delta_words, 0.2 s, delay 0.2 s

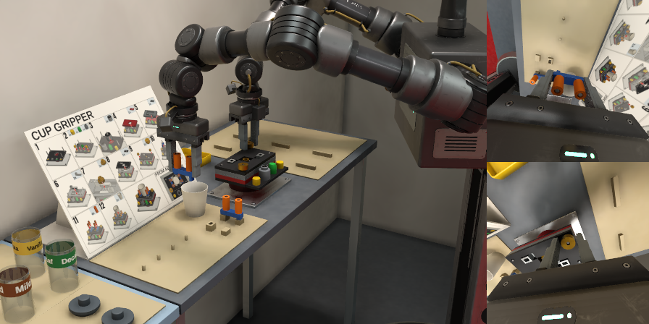R 14 633 1675, 0 100 0, 67 0 75, 33. L -134 578 1369, 0 100 0, -85 0 52, 55. Base. Camera 728, 0 38 92, 100 0 0

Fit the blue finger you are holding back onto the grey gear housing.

R right 0 ccw 7 close 18 L right 0 close 6 B500500500
